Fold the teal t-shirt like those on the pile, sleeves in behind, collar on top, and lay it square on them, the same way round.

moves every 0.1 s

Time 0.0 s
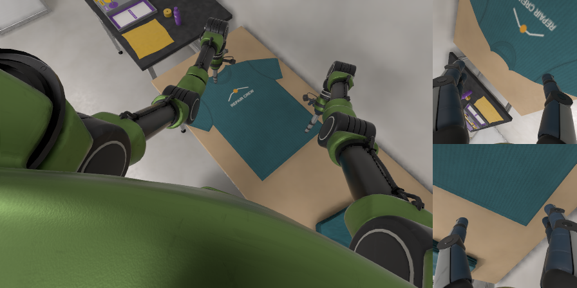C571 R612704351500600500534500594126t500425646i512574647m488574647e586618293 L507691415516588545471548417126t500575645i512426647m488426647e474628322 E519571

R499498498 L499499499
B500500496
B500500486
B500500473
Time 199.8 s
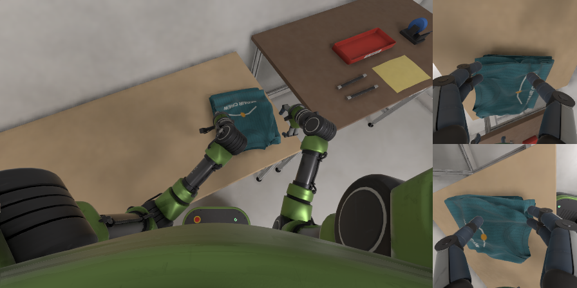C567 R576683353493595530521531407071t500456646i512544646m488543646e555654241 L505678342493595530479469593071t500544646i512456647m488457646e453654252 E500566

R492483517497500499500t500512500i500488500m500488500 L500487517497500499500t500488500i500512500m500512500
R490479522496499499500t500502500i500498500m500498500 L501483523496500499500t500498500i500502500m500502500
R488476526495499499500t500506499i500496500m500495500 L501481528495501499500t500494499i500504499m500505499
R486473531494499499500t500501500i500499500m500499500 L501479533494501498500t500499500i500501500m500501500
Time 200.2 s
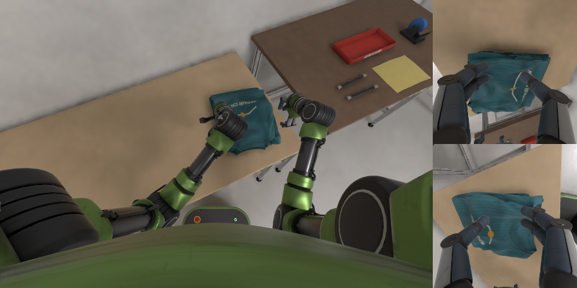C567 R573676361494597525522526406053t500465645i512535646m488534647e558654251 L506673350494597525479474594053t500535645i512465646m488466646e458653258 E500566

R484472534493499498500t500505500i500496500m500496500 L501478536493501498500t500495499i500504500m500504500
R483472536492499498500t500502500 L502478539493501498500t500498500
R482474537492499498500t500504500m500497500 L503479540492502498500t500497500m500502500
R481475538492499498500t500499500m500499500 L503479542492502498500t500493499i500505499m500505499
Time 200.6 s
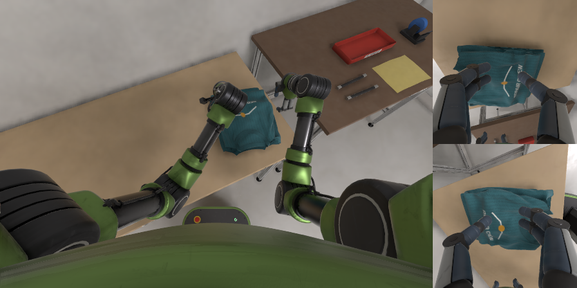C567 R568667373496599516524517404045t500469645i512531646m488531647e560651269 L507666363497599516479483596045t500531645i512468646m488469646e465648272 E500566

R481477538492499498500t500499500 L503480543492502498500t500501500i500501500m500500501
R481478538491499498500 L503481543491502498500m500499501
R481480537491499498500 L502483543491502498500
R482483537492499497500 L501484542492502498500
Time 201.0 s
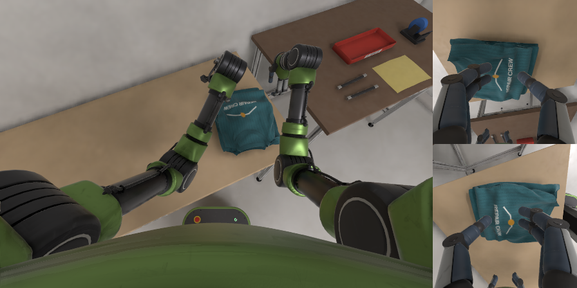C567 R562660386498600505525505403046t500468645i512531646m488531647e560643288 L508660378499600505482495598045t500531645i512470646m488469647e472639289 E500566

R483485536492500497500 L500486540492501498500
R485487535493500498500 L499488539493501498500
R486488534493500498500 L499489537493501498500
R487491532494500498500 L498491534494501498500
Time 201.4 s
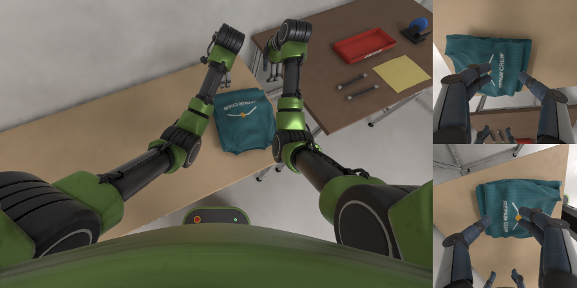C567 R557656399501600495525495403046t500468645i512531646m488531647e558632304 L509656391501600495483505598045t500532645i512470646m488469647e475627303 E500566

R489492529495500498500 L498492531494501499500
R491494524496500498500 L497494526495501499500
R492495520496500499500 L497495521496501499500
R494496514 L497496515498500499500
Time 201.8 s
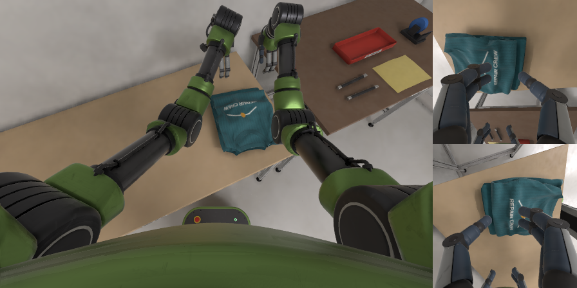C567 R553654408503599488525488404046t500468645i512531646m488531647e556622314 L508654401502599488484512598045t500532645i512470646m488469647e476616313 E500566

R496497510498500499500 L498497510499500499500
R498498505 L499498505
L499498502500500500500
hold
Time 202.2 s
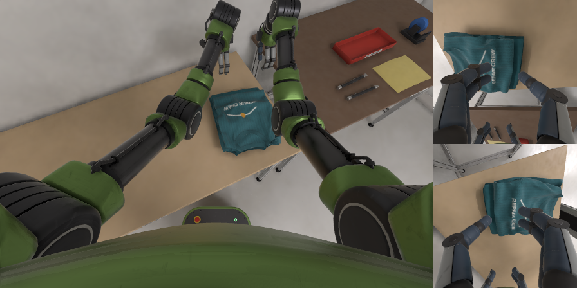C567 R553653411504599486525486404046t500468645i512531646m488531647e555618317 L508653404502599487485513598045t500532645i512470646m488469647e476613316 E500566

hold
hold
L499500498
R499502499e500501502 L499503498e500500502
R499508499e500507502 L499508498e500506502
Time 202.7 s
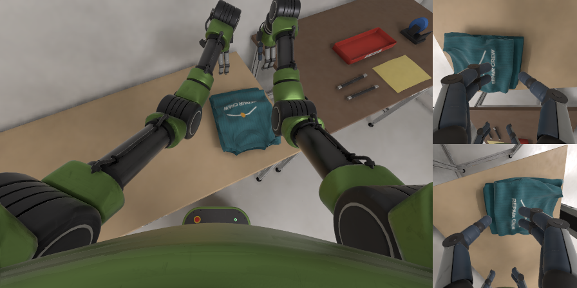C567 R553654411504599486525486404046t500468645i512531646m488531647e555618317 L508653405502599487484513598045t500532645i512470646m488469647e476612316 E500566

R499516498e500514502 L499516499e500513503
R499523499e500520501 L499523499e500519502
R499529499e500524501 L499529499e500523502
R499531499e500526501 L499531499e500525501
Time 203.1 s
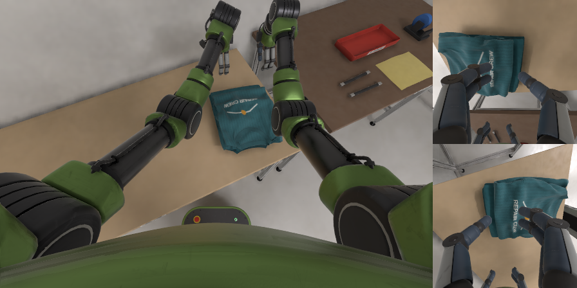C567 R553654411504599486525486404046t500468645i512531646m488531647e555618317 L508654405502599487484513598045t500532645i512470646m488469647e476612316 E500566

R500529498e500526501 L499529498e500525502
R500526498e501525501 L499526498e500524502
R500524499e501524502 L499524498e500523502
R499526499e500524502 L499526498e500523502
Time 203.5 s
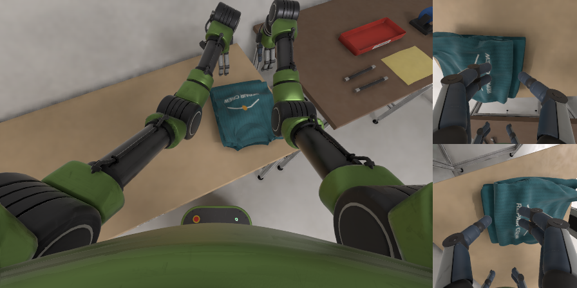C567 R553655411504599486525486404046t500468645i512531646m488531647e555618317 L508655405502599487484514598045t500532645i512470646m488469647e476613316 E500566

R499524499e500523502 L499525499e500523503
R499525499e500524502 L499526499e500523502
R499524499e500524502 L499524499e500523503
R499526499e500525501 L499526499e500524502
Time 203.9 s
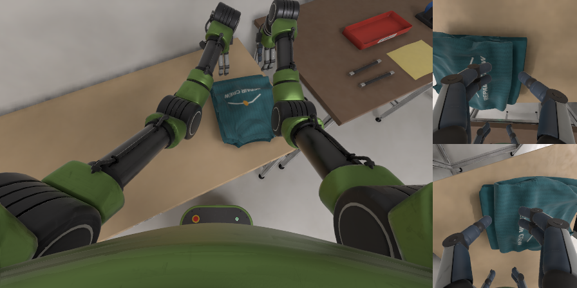C567 R553655411504599486525486404046t500468645i512531646m488531647e555618317 L508655405502599487484514598045t500532645i512470646m488469647e476613316 E500566

R499526498e500525501 L500526499e500524502
R500526498e500525501 L500526498e500524502
R500524498e500524502 L499523498e500523502
R500519499e500522503 L499519498e500522503
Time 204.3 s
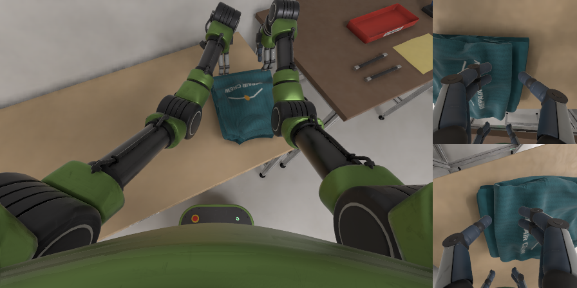C567 R553655411504599486525486404046t500468645i512531646m488531647e555618317 L508655405502599487484513598045t500532645i512470646m488469647e476613316 E500566

R499512499e500516503 L499513499e500515503
R499505499
hold
hold
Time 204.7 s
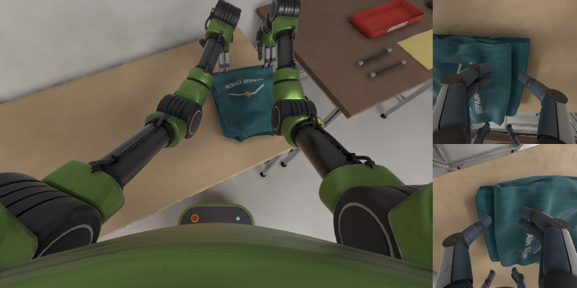C567 R553653411504599487525486404046t500468645i512531646m488531647e555617317 L508653405502599487484513598045t500532645i512470646m488469647e476612316 E500566

R499501499 L499501498
R499504500 L499504499
R499506501 L499506500499500500500
R499508501 L499509501
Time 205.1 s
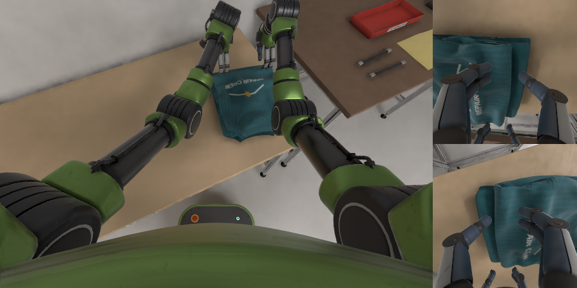C567 R553655411504599486525486404046t500468645i512531646m488531647e555617318 L508655405502599486484514598045t500532645i512470646m488469647e476612316 E500566

R499510502499500500500 L499510501499499499500
R498512502 L498512501
R498513503 L498512501499499499500
R498513503 L498513501
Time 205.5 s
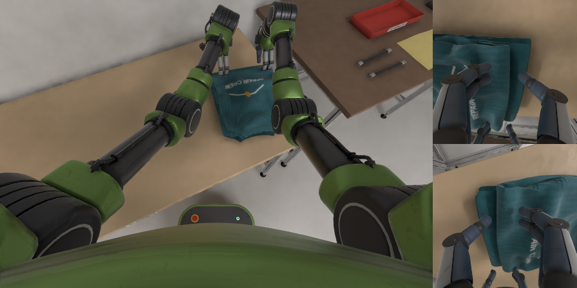C567 R552659413504599485525485404046t500468645i512531646m488531647e555616318 L508659406503599485484515597045t500532645i512470646m488469647e476611317 E500566

R498512503499500500500 L499513501499500500500
R498512503 L499513501499500500500
R498511503499499499500 L499511501
R499511502 L498510500499499500500
